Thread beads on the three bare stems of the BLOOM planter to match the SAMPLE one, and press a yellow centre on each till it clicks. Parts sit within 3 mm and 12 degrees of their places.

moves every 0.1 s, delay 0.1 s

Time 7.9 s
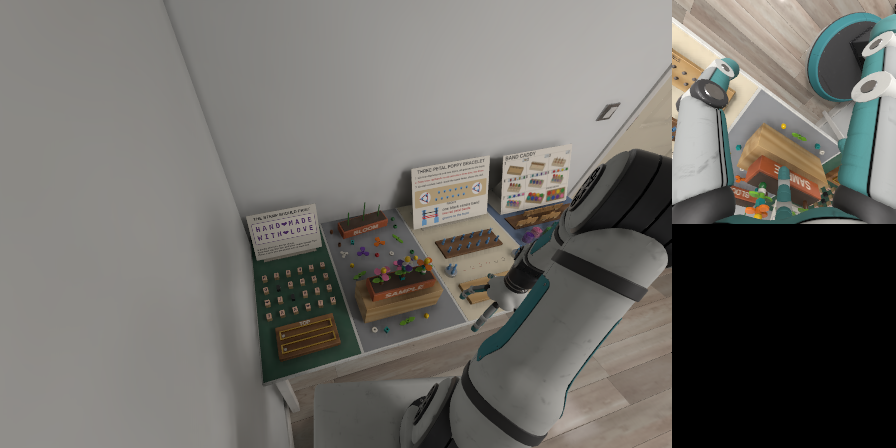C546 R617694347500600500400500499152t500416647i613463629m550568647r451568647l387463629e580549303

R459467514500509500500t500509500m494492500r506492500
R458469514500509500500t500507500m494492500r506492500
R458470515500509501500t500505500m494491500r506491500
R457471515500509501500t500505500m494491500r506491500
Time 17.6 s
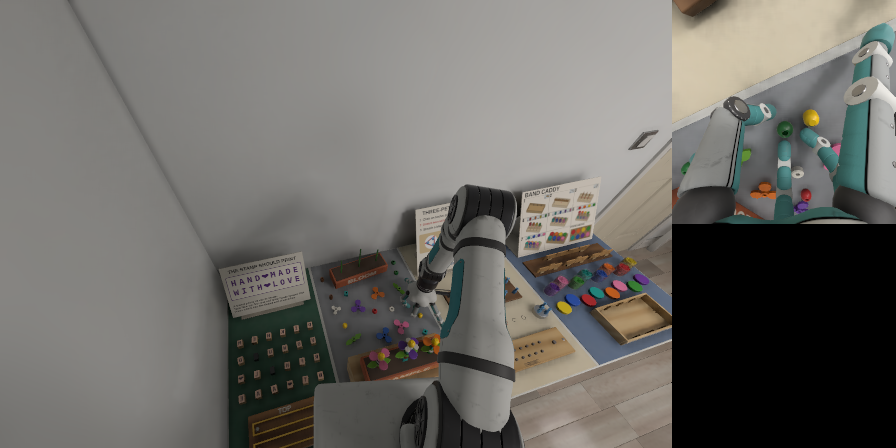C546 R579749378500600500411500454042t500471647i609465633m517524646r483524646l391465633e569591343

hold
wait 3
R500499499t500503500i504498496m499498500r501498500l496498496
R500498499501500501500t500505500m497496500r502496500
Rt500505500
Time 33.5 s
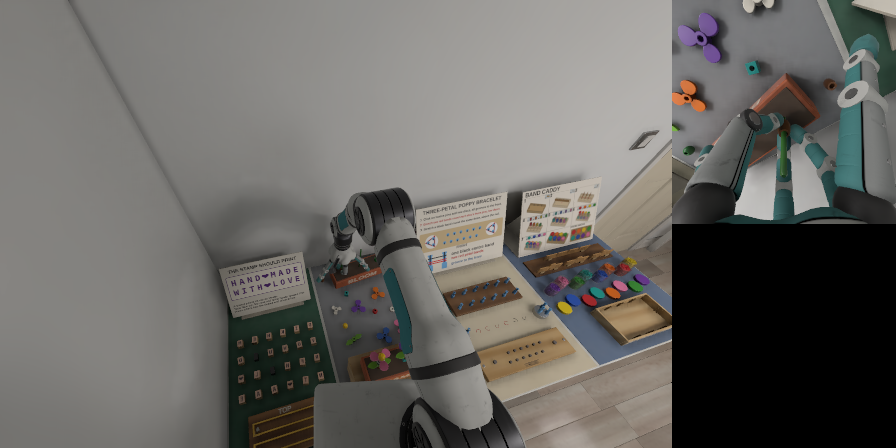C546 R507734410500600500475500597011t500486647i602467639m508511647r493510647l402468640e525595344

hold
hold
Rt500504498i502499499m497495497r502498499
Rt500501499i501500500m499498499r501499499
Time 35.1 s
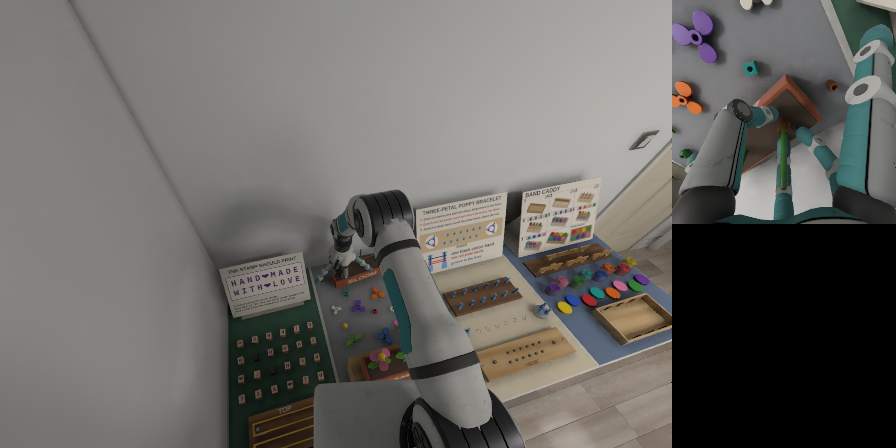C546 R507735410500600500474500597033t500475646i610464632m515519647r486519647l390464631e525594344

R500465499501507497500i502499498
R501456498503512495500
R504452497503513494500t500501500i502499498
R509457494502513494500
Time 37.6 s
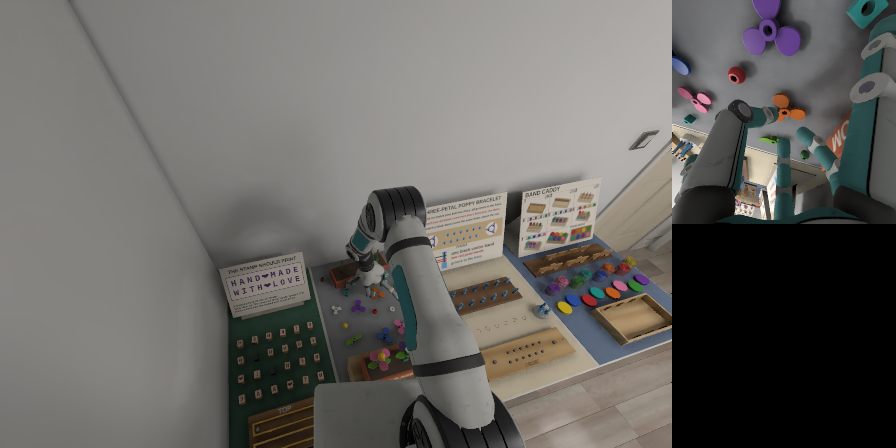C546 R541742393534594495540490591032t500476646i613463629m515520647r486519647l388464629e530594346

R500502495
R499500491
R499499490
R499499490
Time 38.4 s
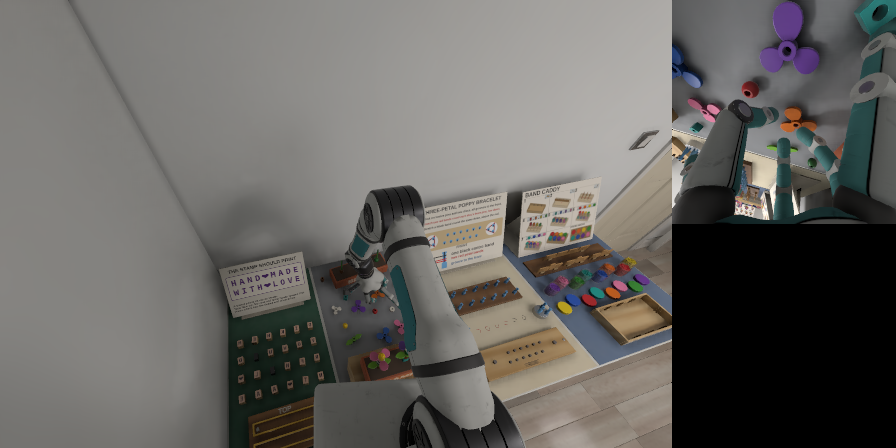C546 R541743387534594496540490591032t500476646i613463629m515520647r486519647l388464629e529593345

R500498494
R501494499
R502484501
R502475502
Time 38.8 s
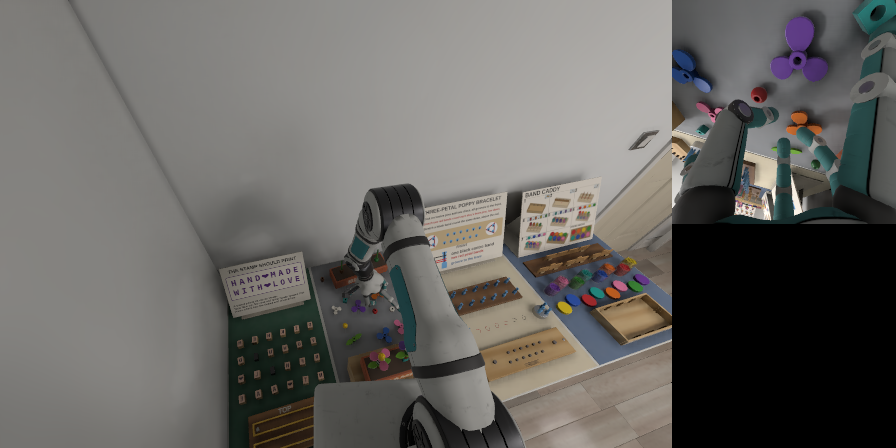C546 R540741384534594496540490591032t500476646i613463629m515520647r486519647l388464629e529589344

R501481501
hold
hold
hold
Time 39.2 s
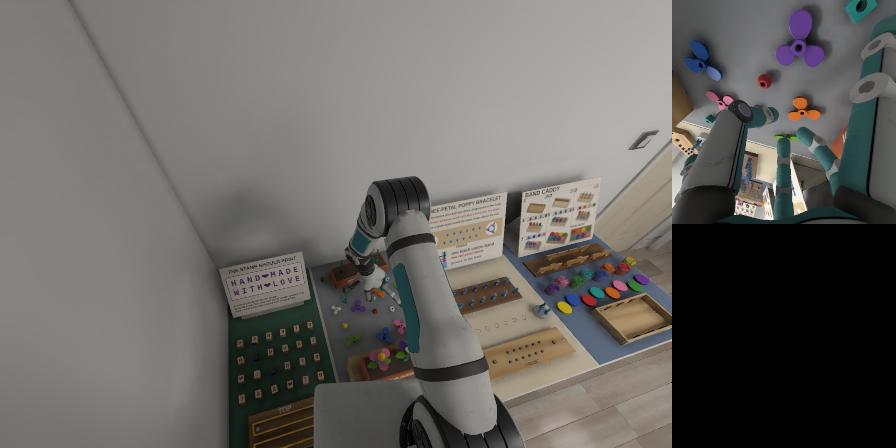C546 R540735385534594496540490591032t500476646i613463629m515520647r486519647l388464629e529586342

hold
R495499498501497502500
R487499498501493504500
R479499498500489506500
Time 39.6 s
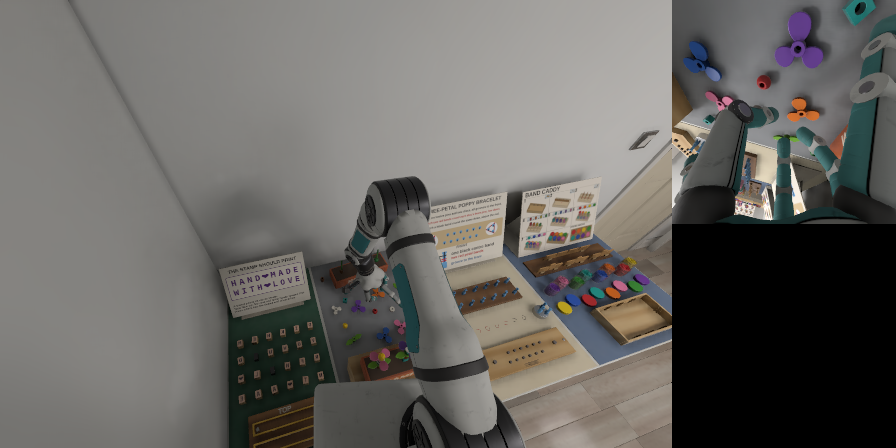C546 R538736385532595497538490592032t500476646i613463629m515520647r486519647l388464629e528585341

R474500498500486508500
R472500498500485509500
R473501498499485510500
R473502498499485510500
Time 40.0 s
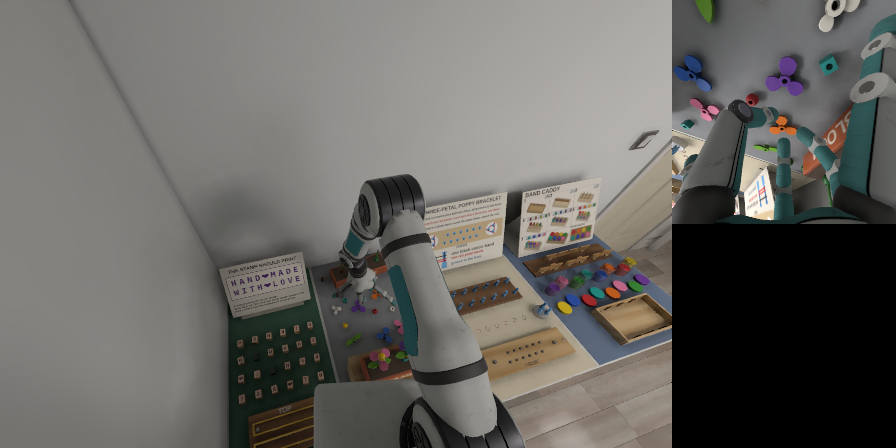C546 R526736385521598503518494598032t500476646i613463629m515520647r486519647l388464629e525583340

R472503498498485509500
R473505498497486509500
R475507498497486509500
R484510499498488507500
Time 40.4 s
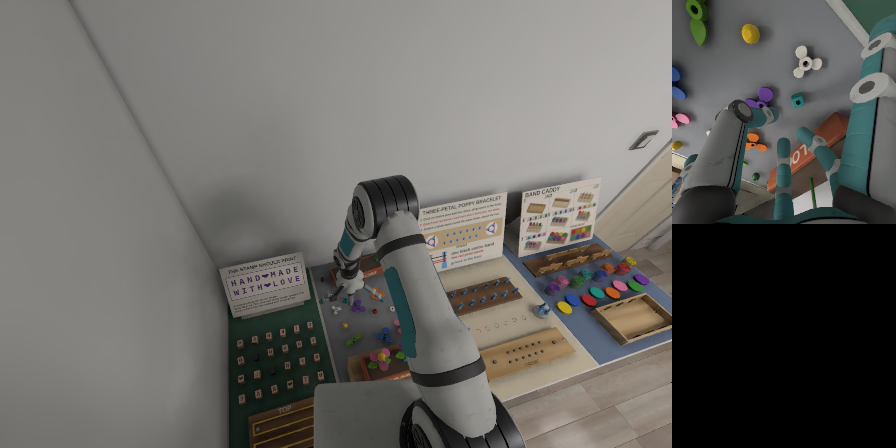C546 R514738384507600502497498600032t500476646i613463629m515520647r486519647l388464629e523585340

R493511500498491506500
R498507499
hold
hold
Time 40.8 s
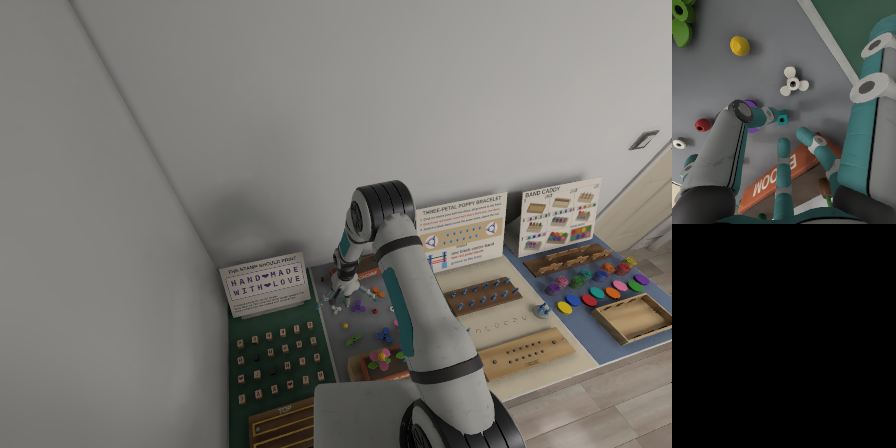C546 R510742384500600500486500599032t500476646i613463629m515520647r486519647l388464629e523588341

hold
hold
R501502498500495500500
R501505498500492500500
R501510498500494500500
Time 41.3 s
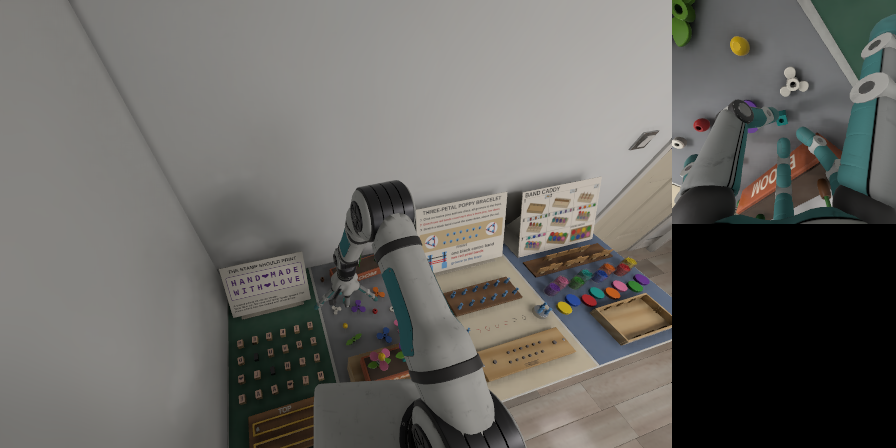C546 R510743384500600500481500598032t500476646i613463629m515520647r486519647l388464629e523589342

R501513499
R501511499
R501507499
R501503499
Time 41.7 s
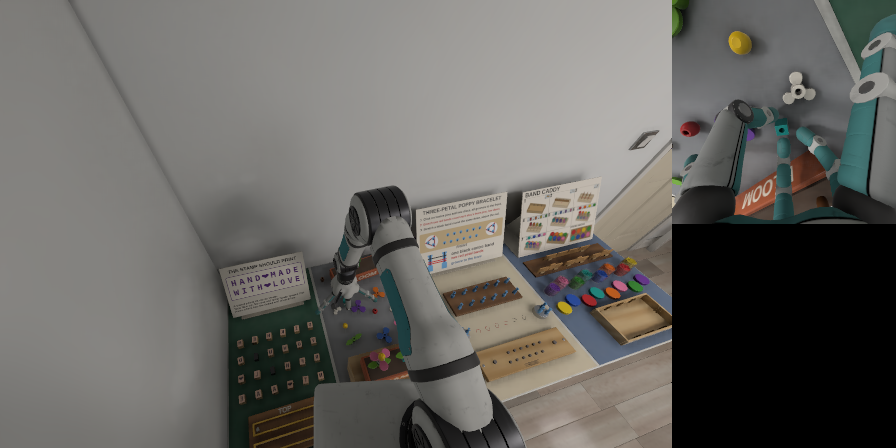C546 R510748383500600500478500598032t500476646i613463629m515520647r486519647l388464629e522592343

hold
hold
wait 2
Rt500503500m498497500r502497500
Rt500506500m496494500r504494500
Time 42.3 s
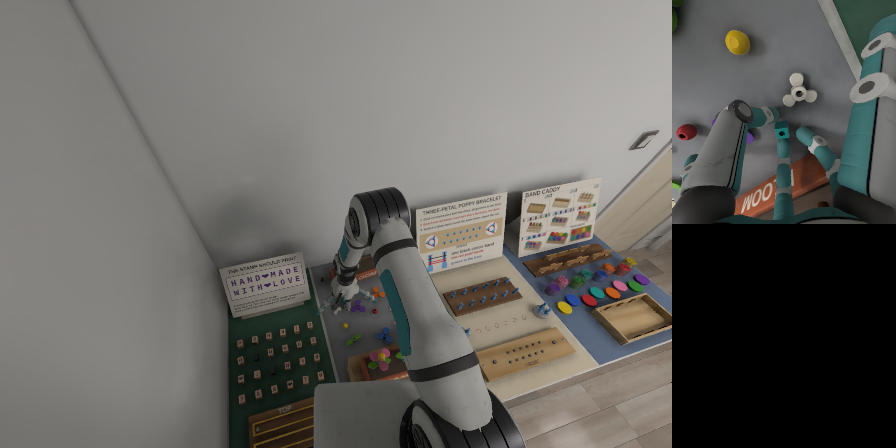C546 R510749383500600500478500598031t500477646i613463629m514519647r486519647l388464629e522593343

Rt500509500m494492500r506492500
Rm496496500r504496500
Rm496495499r504495499
Rt500500499m499499499r501498499
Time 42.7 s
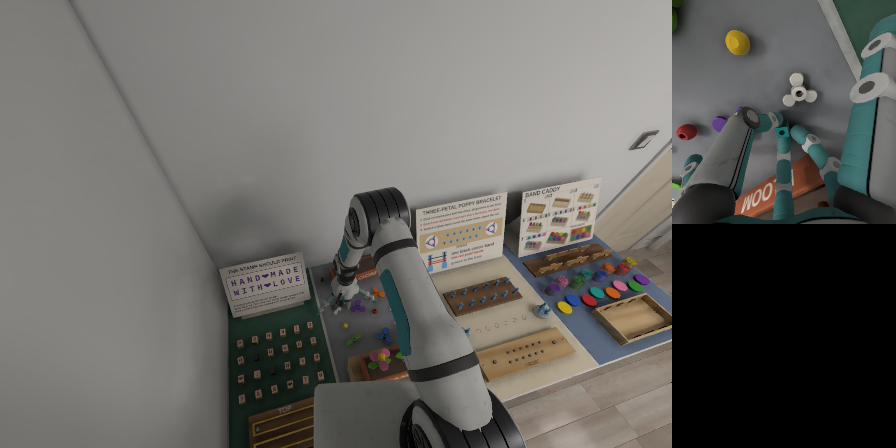C546 R510749383500600500478500598015t500485647i613463629m509513647r491513647l388464629e522593343

Rt500503498i498501501m498497498r502496498l501500501
Rt500504498i496501504l503501503
Ri495502505l505501504
Ri496501503r502497498l506502505
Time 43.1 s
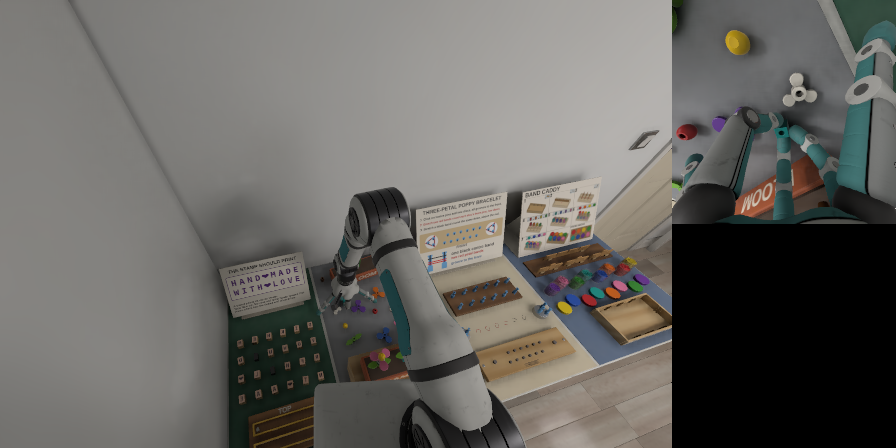C546 R510749383500600500478500598013t500485646i609465633m509511646r491512647l389464631e522593343

R501494499i496501503l506502505
R501485499500502500500l505501504
R502476502501506500500l505501504
R503469505501512500500l506502504
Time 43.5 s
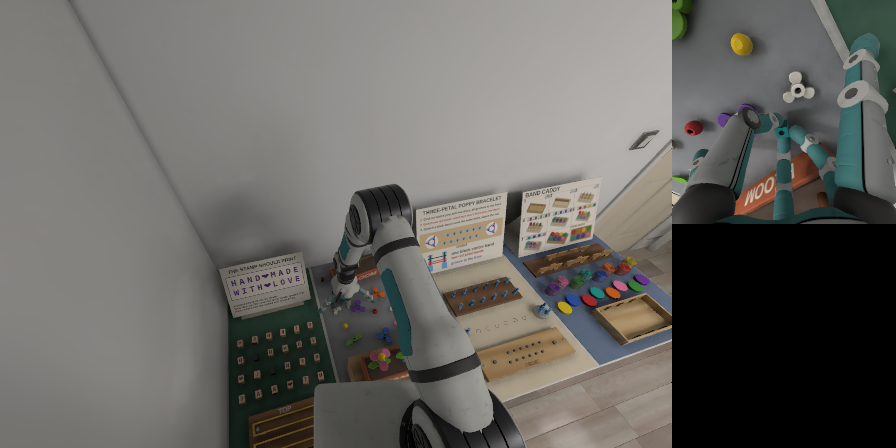C546 R510743384500600501482500598013t500485646i602467639m509511646r491512647l397466637e523588341

R506466508500516500500r502496498l506502504
R508467512499516500500
R509469514499516501500
R509470516500517500500
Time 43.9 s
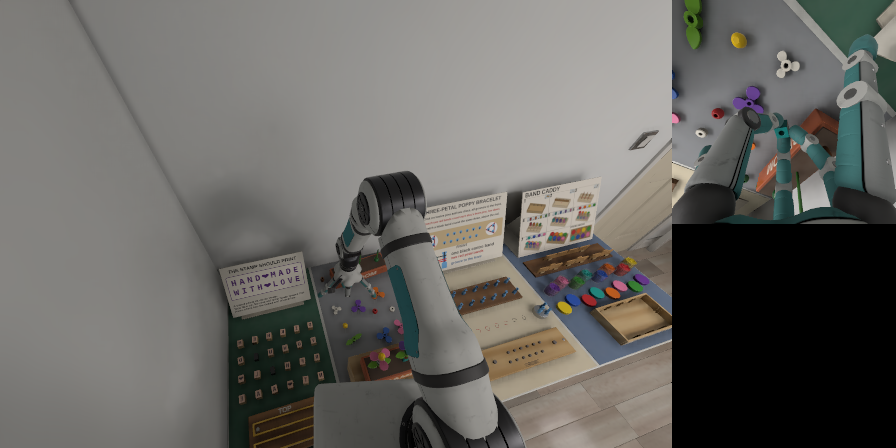C546 R512731388500600500503500600013t500485646i601467639m508511646r491512647l402468640e525581339

R511471518500517500500
R512472519500516500500
R512473521500516500500
R512474521500516500500
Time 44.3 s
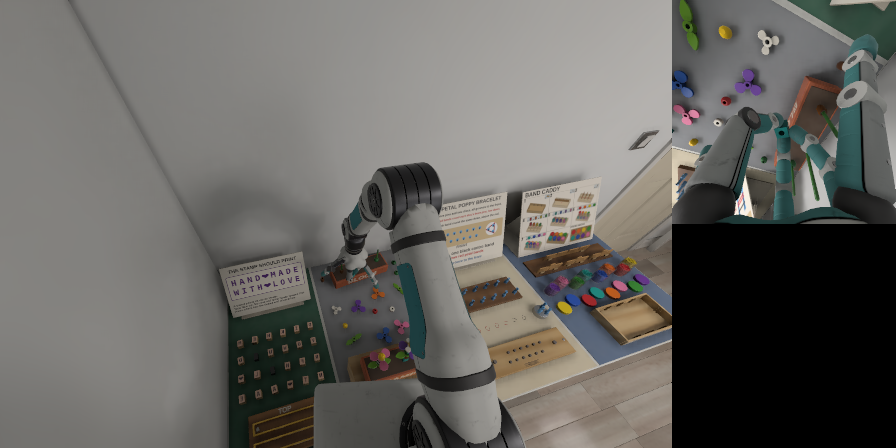C546 R517717398500600500532500595013t500485646i601467639m508511646r491512647l402468640e531574336

R512474522500517500500
R513476523500517500500
R514478524500516500500
R514479524500516500500
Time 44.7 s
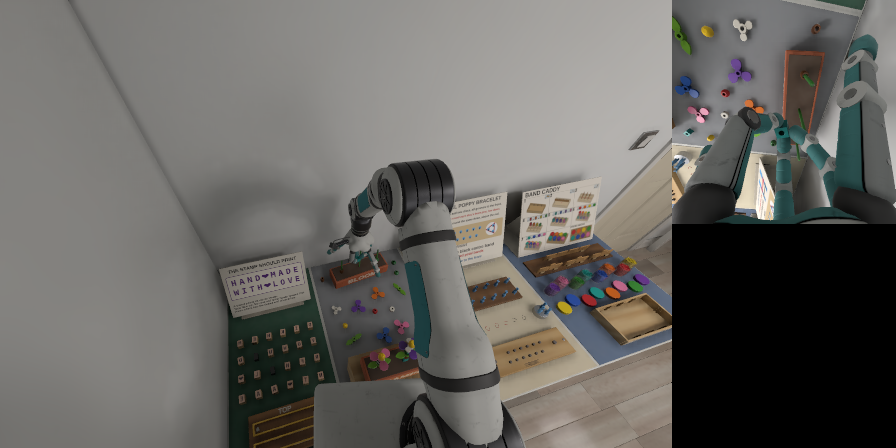C546 R522708407500600500552500585013t500485646i601467639m508511646r491512647l402468640e534572336

R512486521500514500500
R509496515500511500500
R506501508500507500500i503499498m499500500
hold
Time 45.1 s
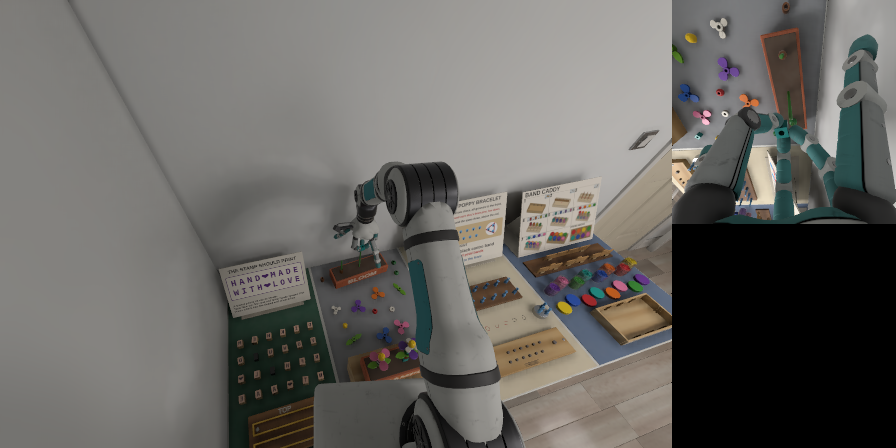C546 R526704416500600500568500573013t500485646i601467639m508511646r491512647l402468640e537575338

hold
R501500498501500500500
hold
R501499499
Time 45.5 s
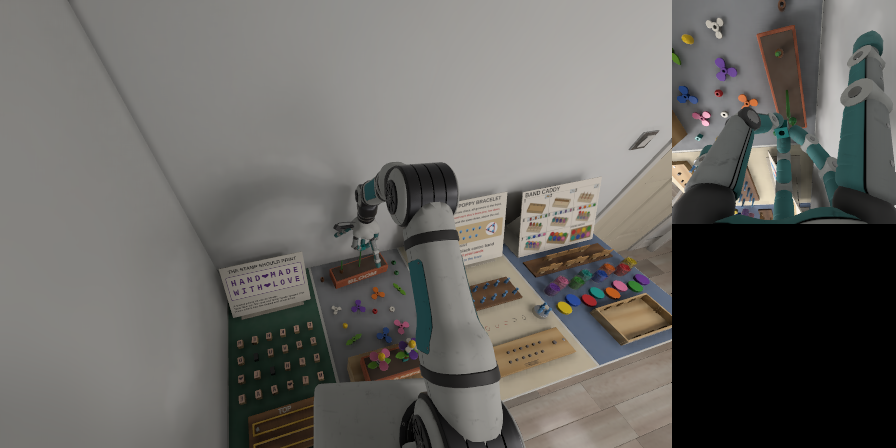C546 R526704416500600500569500573014t500485646i604466637m508512646r491512647l402468640e537575338

hold
hold
R498501503
R495503507
R496506505
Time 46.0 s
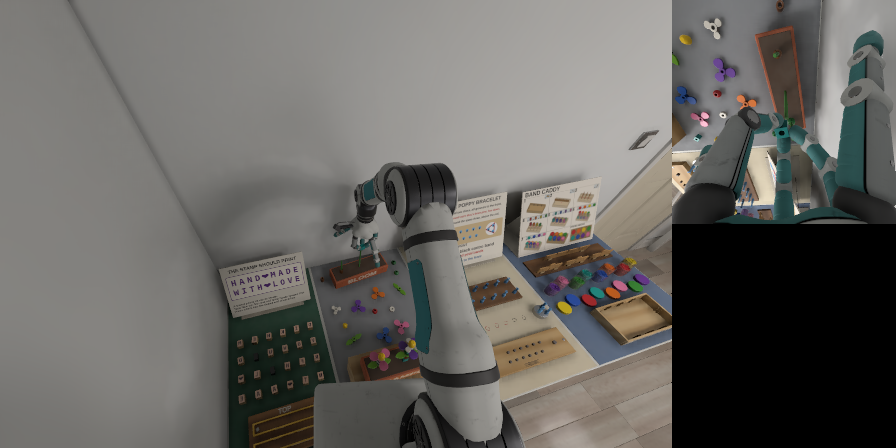C546 R525705417500600500569500573014t500485646i604466637m508512646r491512647l402468640e536577339

R499506501
R501507499
R501509499
R501511499
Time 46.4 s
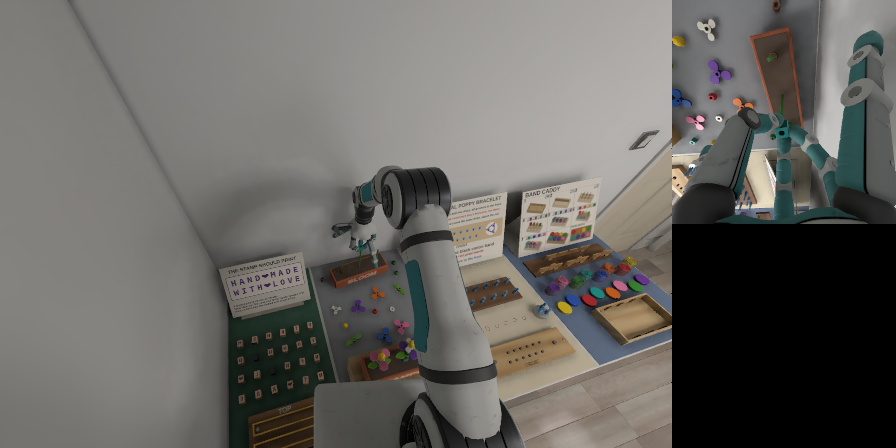C546 R525708418500600500569500573014t500485646i604466637m508512646r491512647l402468640e536579340

R501513499
R501519499
R501525499
R501532499
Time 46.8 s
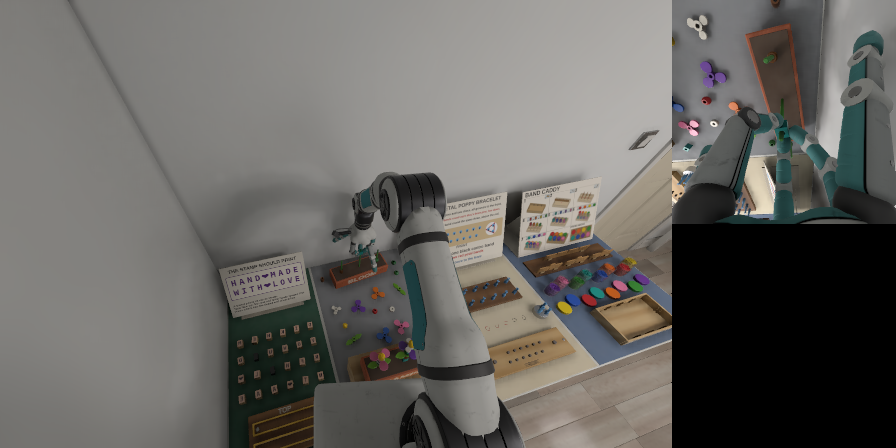C546 R525717418500600500569500573013t500485646i604466637m508512646r491512647l402468640e535585343

R501534499
R501526499
R501515499
R500505499
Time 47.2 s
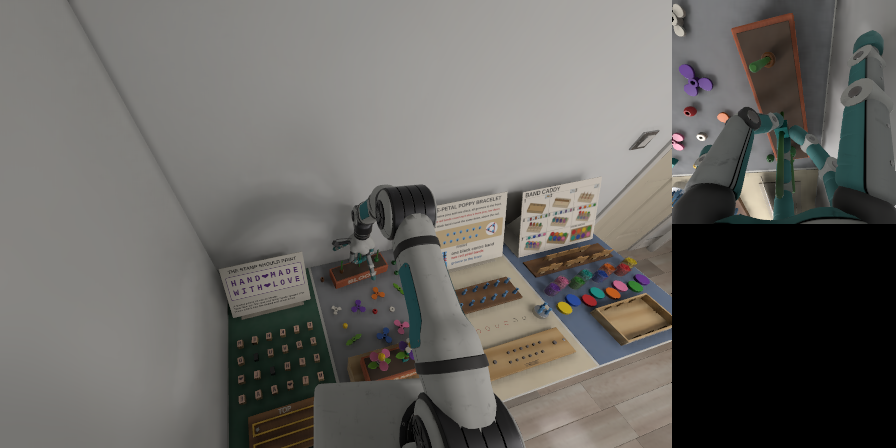C547 R525729418500600500569500573013t500485646i604466637m508512646r491512647l402468640e535594346

R500501499
R501499499
R501499499
Rt500502499r502497499l499500500
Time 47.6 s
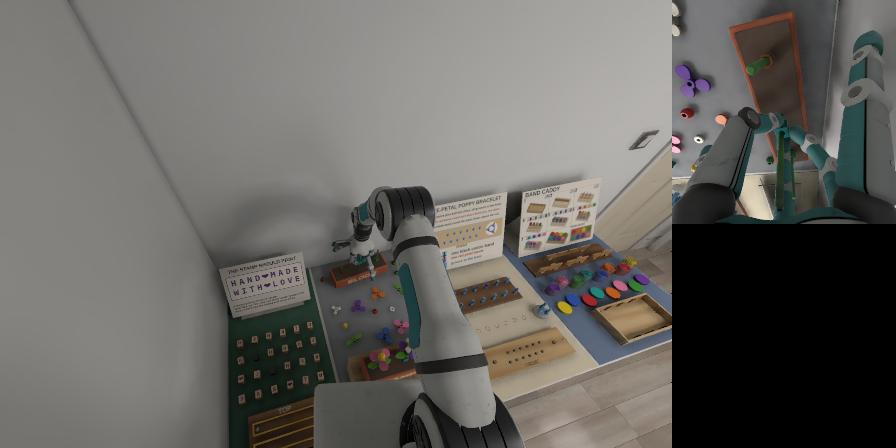C546 R525730418500600500569500573013t500485646i604466637m508512646r491512647l402468640e535594346

Rt500501500m500499500r501499500l499500500
R501500499t500499500m500501500r500501500l501500500
R501499499m500501500l501500500
Rt500499500m501501500r499501500
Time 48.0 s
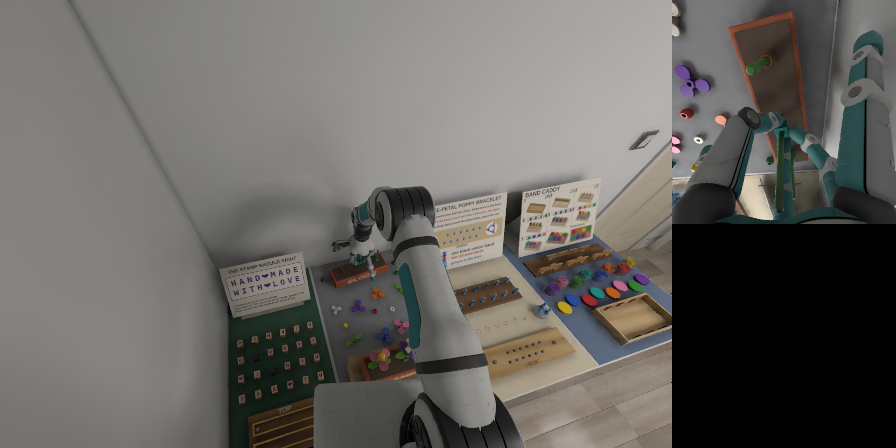C546 R525730418500600500569500573015t500484646i604466637m509512646r490513647l402468641e535594346

Rt500499500m501501500
Rt500497500m502503500r498502500
Rt500496500i502500499m503504500r497503499l497499498
Rt500496500i504499496l492498495
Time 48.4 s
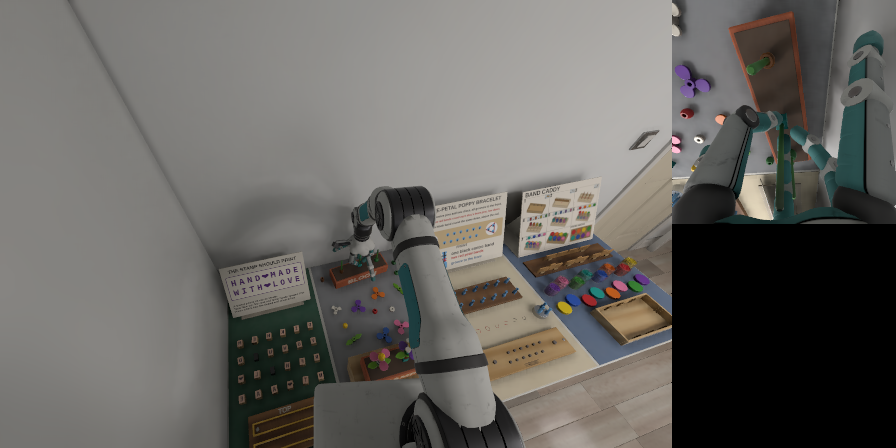C546 R525730418500600500569500573019t500482646i604466637m510514646r489515647l402468640e535594346

Ri505498496l490497493
R501497499500499500500i504499497l490497493
R501487499500498500500i504499497m501501500r500501500l493498494
R501474499500496500500i504499497l495498496
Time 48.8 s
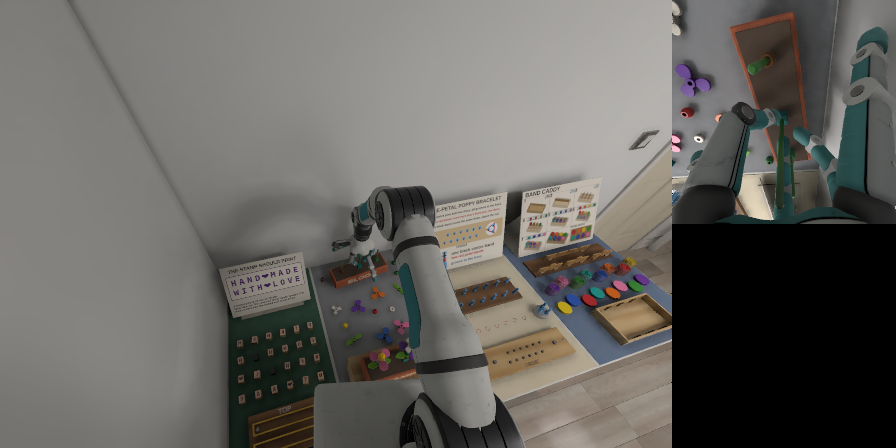C547 R525727418500600500568500574026t500479646i607465634m512517646r487517646l390464632e535592346

R501461499500490500500i504499496
R501452499500485500500i504498496l498499498
R501448499499483500500
R500448499499482500500
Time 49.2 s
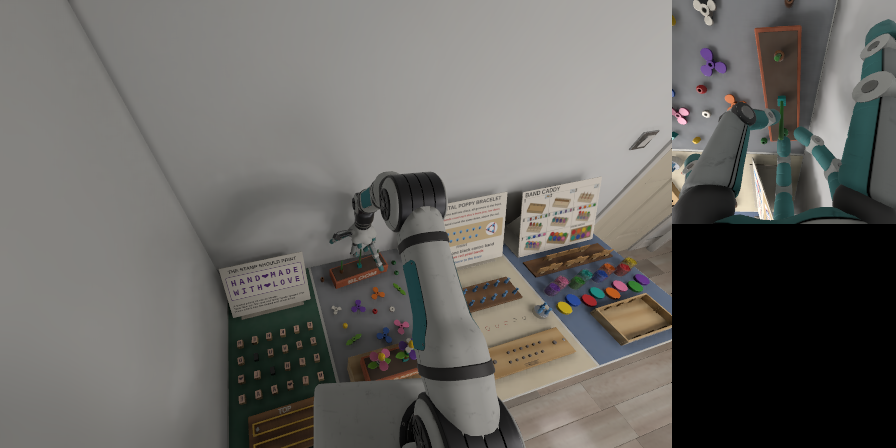C546 R525708418500600500552500586026t500479646i612464630m512517646r487517646l388463630e536579340

R500449499500482500500i501500499
R499449499500482500500
R498449498499482500500
R496449498499482500500
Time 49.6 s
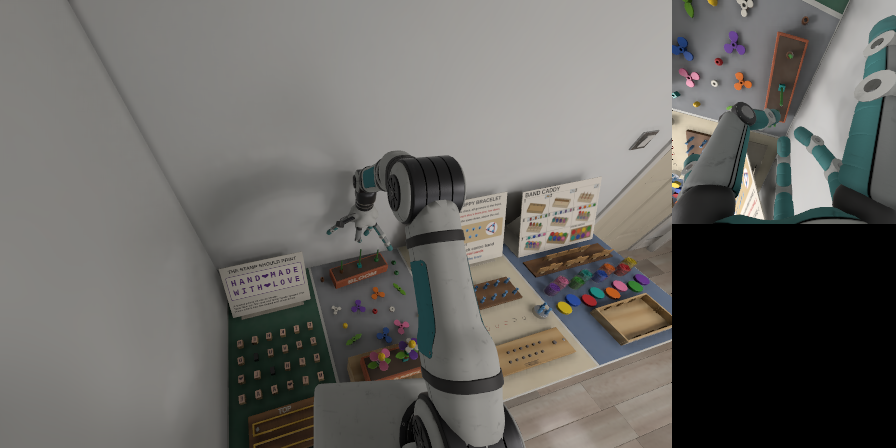C546 R524685417500600500526500597026t500479646i612464629m513517646r487517646l387463629e536567332

R491450497500483500500
R485456496500483500500
R476480493499482500500
R468508492499482500500
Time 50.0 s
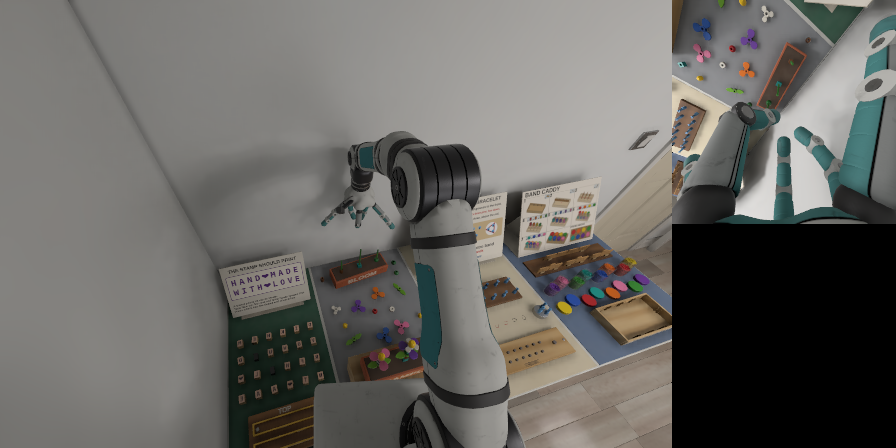C546 R518669417500600501502499600026t500479646i612464629m513517646r487517646l387463629e535560327

R469531492500482500500
R475541493500482500500
R480545493500483500500
R482545494500483501500
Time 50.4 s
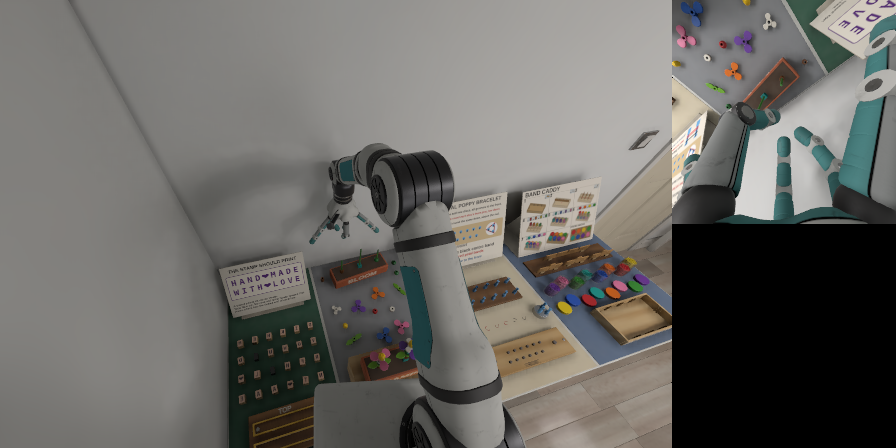C546 R505686413501600500471501596026t500479646i612463629m513517646r487517646l387463629e528567331

R483546494500482501500
R483546494501482500500
R484546494501482500500
R485546495501482501500
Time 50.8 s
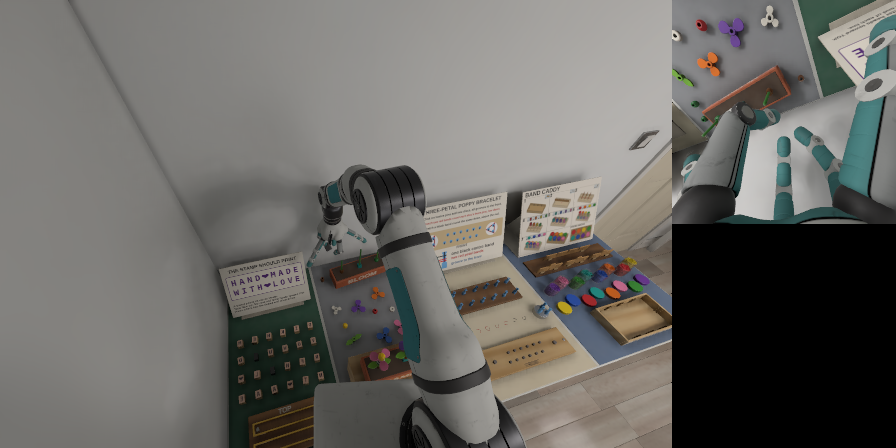C546 R496707411501600500446501584026t500479646i612463629m513517646r487517646l387463629e522579336

R486547496500483501500
R486547496500483500500
R487547495501482500500
R488546495501483501500
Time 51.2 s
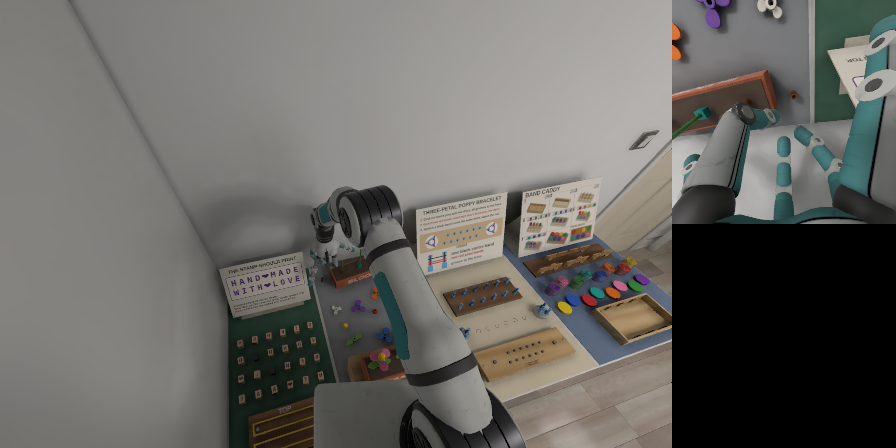C546 R491726410501600499428501569026t500479646i612463629m513517646r487517646l387463629e518590340

R492538496500486501500
R496527498500490500500
R499514499501495500500
hold
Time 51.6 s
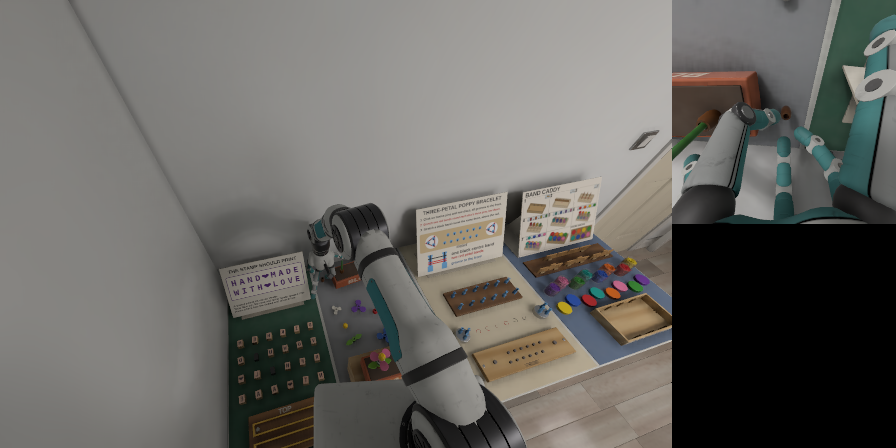C546 R487741408501600499416501554026t500479646i612463629m513517646r487517646l387463629e514605343

hold
hold
hold
R499502497m500499500r501499500
R498505495t500502499i499500501m499498499r501498499l501501501
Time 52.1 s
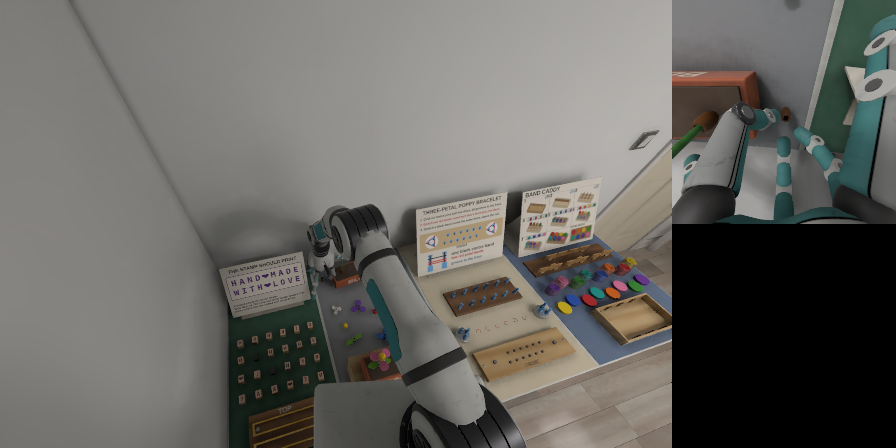C546 R487741409500600500416500554026t500479646i612463629m513517646r487517646l387463629e514605343

R499509496t500501500i501500500m500499500r501499500l499500500
R500512498t500502499i500500501m499499499r501499499l500500501
R500511499t500503499i496501503m498498499r502498499l505501504
R501508499t500499501i500500499m500500501r500500501l501500500
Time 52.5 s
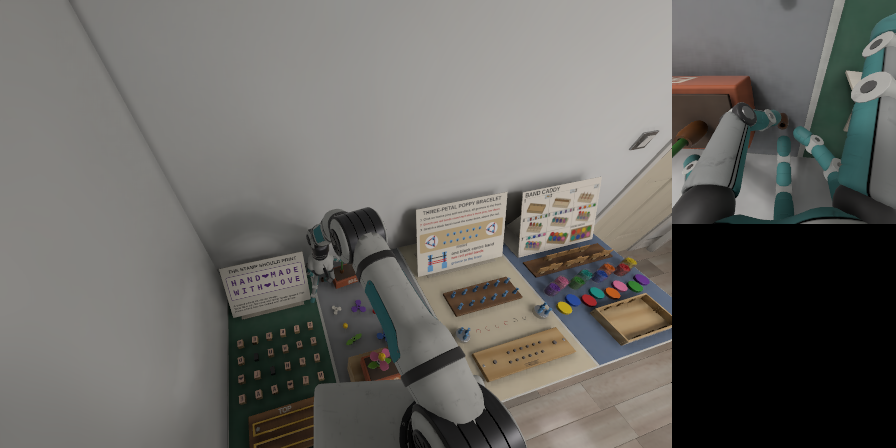C546 R486746407500600500416501554023t500481646i612464630m512516646r488516646l388464630e513609344

Ri502499498l498499498
R501500499i503499498r499501501
hold
hold
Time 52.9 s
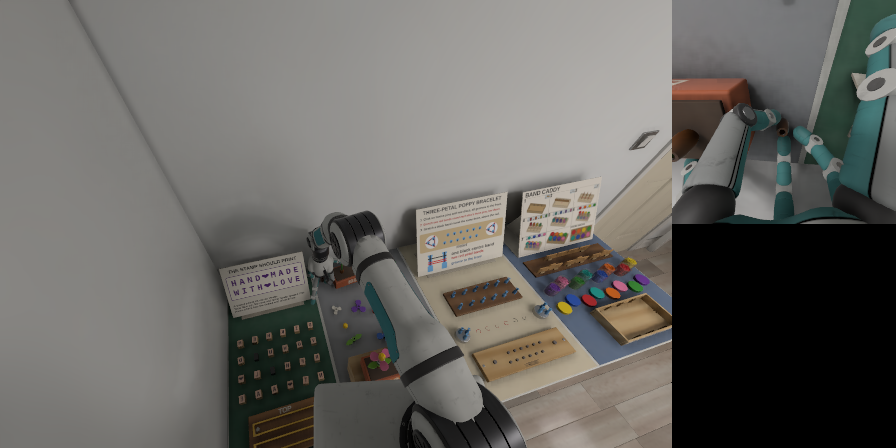C546 R486748407500600500416500554024t500480647i613463628m512516647r488516647l387463629e513610344

hold
Rt500504500m497497500r502497500
Rt500505500m497496500r503496500
Rt500505500m496495500r503496500
Rt500505500m497495500r503495500
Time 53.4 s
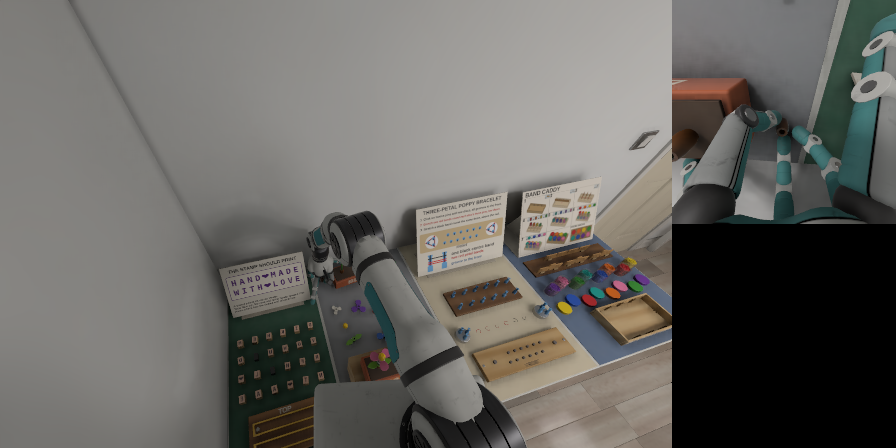C546 R486748407500600500416500554019t500483647i613463629m510515647r489515647l387463629e513610344

Rt500503498m498497498r502497498l501501501
Rt500505497i497501503m497496497r503496497l506502505
Ri495502505
Rt500505498i494502506l506502505
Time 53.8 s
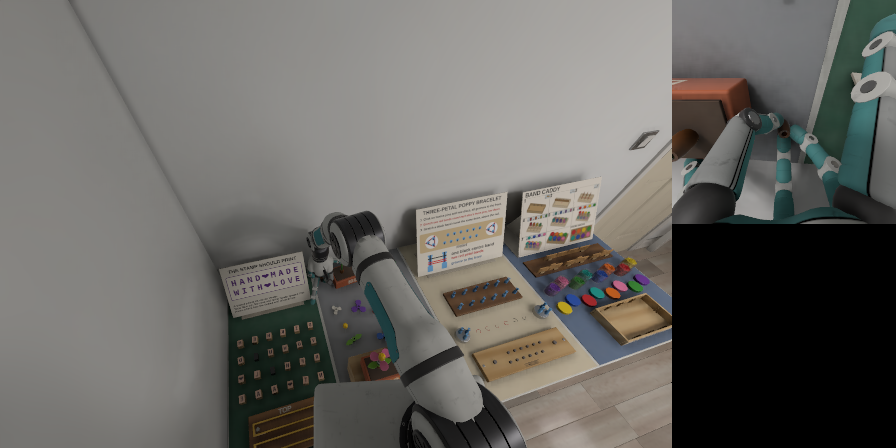C546 R486748407500600500416500554011t500486646i612464630m508511646r492511646l390464631e513610344

R501493499i495502505r502497499l506502504
R501482499500499501500i496501503l506502504
R502469499l505502504
R504457500500500500500i498501501r503497498
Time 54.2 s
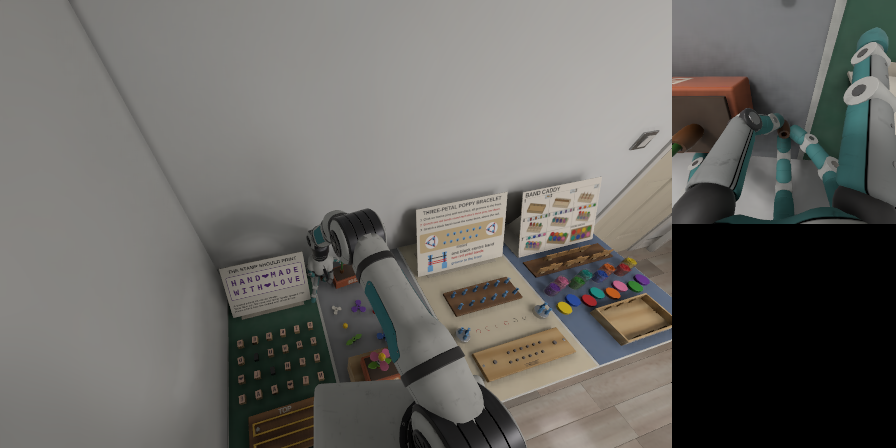C546 R487743407500600500415500553011t500486646i605466636m508511646r492511647l397466637e514603343

R508451501500501500500i497501502l503501502
R512451502500503500500i496501503l504501503
R516453503500507500500i495502503
R521455505499513500500
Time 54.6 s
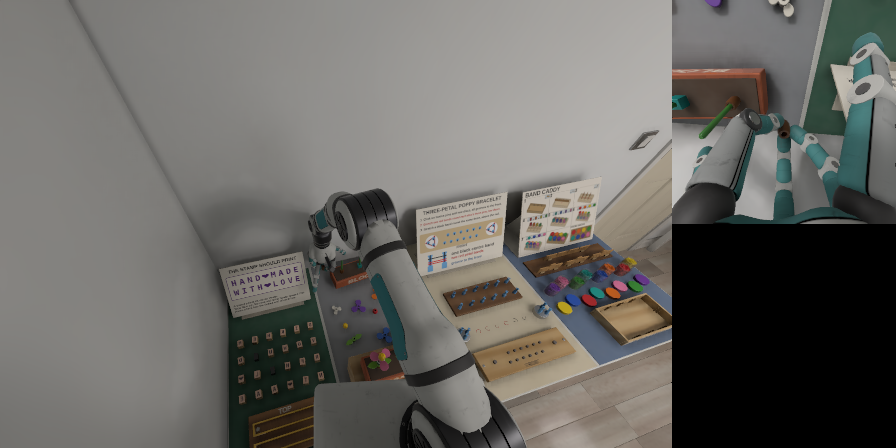C546 R490722408499600501417499556011t500486646i602467638m508511646r492511646l401468640e518586339

R526459506499516500500
R532464507499517500500
R537470508500517500500
R541476510500517499500
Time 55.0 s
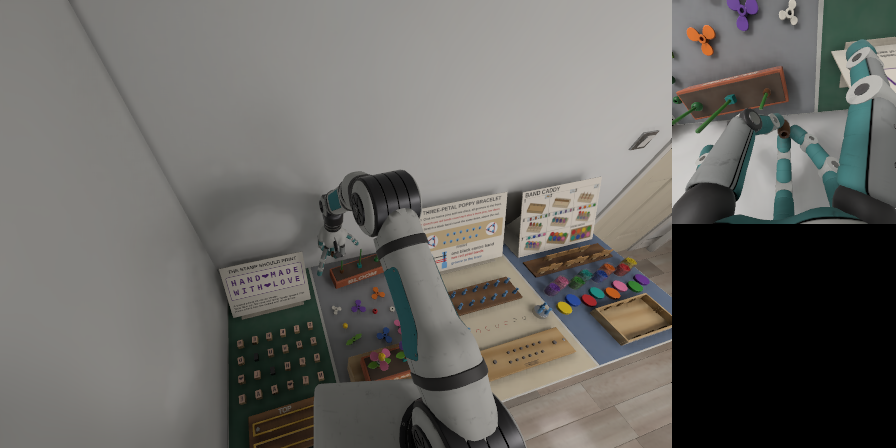C546 R502705412499600500433499574011t500486646i598468640m508511646r492511646l402468641e526576336

R544484511500516499500
R545492511500516500500
R539500509500515500500
R527507506500511500500
